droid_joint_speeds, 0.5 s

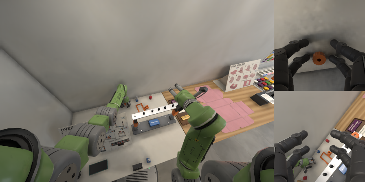R joints -1 -30 48 138 139 118 -90, 459 -198 1254, 87 -1 -50, -33 -77 -55, 45, tips 19 -31 147, 18 30 146, -18 30 146, -18 -30 146. L joints -4 39 2 34 153 90 75, 613 160 816, 0 0 -100, -13 99 0, 42, tips 19 29 147, 18 -29 147, -18 -28 147, -18 29 146. Torso joints 825. Base. Camera 111 5 1667, 63 4 -77, 7 -100 0

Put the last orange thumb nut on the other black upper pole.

[0.00, 0.00, 0.00, 0.00, 0.00, 0.00, 0.00, 0.65, 0.000, 0.000, 0.000, 0.000, 0.000, 0.000, 0.000, 0.000, 0.000, 0.000, 0.000, 0.000, 0.00, 0.02, -0.02, -0.02, 0.01, -0.02, 0.01, 0.76, 0.000, -0.012, 0.000, 0.000, 0.012, 0.000, 0.000, 0.012, 0.000, 0.000, -0.015, 0.000, 0.000, 0.000, 0.000, 0.000]
